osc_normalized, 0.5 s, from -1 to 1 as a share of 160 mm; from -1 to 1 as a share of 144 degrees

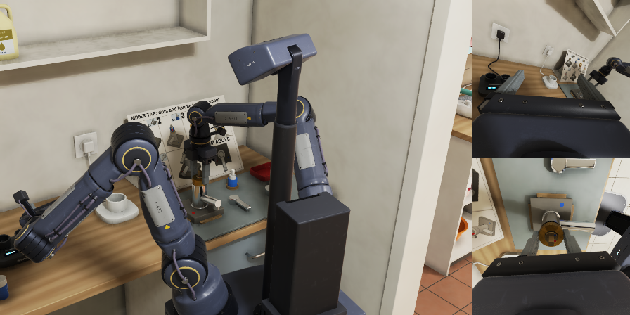R 533 -50 960, 0 0 -100, -96 -28 0, 48. L 335 448 1090, 93 -36 -7, -31 -86 40, 110. Base. Camera -1034 662 1843, 80 -43 -42, -46 -89 4

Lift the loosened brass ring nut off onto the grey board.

[-0.002, -0.001, 0.010, 0.000, 0.000, 0.418, 0.31, 0.000, 0.000, 0.000, 0.000, 0.000, 0.000, -1.00, 0.000, 0.000, 0.000]
